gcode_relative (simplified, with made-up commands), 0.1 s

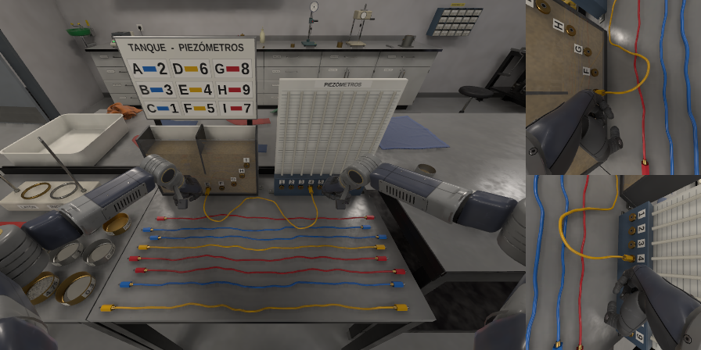R 611 -277 63, 10 -47 -88, 67 69 -29, 6, tips 17 32 107, 18 63 108, 7 44 74, -10 40 66, -22 39 60. L 609 282 57, 8 45 -89, -67 69 29, 6, tips 17 -32 106, 18 -62 108, 7 -43 74, -10 -40 66, -21 -39 60. Base. Head 0 41. Camera 119 0 622, 75 0 -66, 0 -100 0

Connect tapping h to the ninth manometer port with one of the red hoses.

T1 G91 G1 X-4.1 Y-14.2 Z-2.9 A-0.7 B-1.5 C-6.0 S6.4
T2 G91 G1 X-4.3 Y9.8 Z-2.0 A0.4 B-2.0 C5.9 S6.6
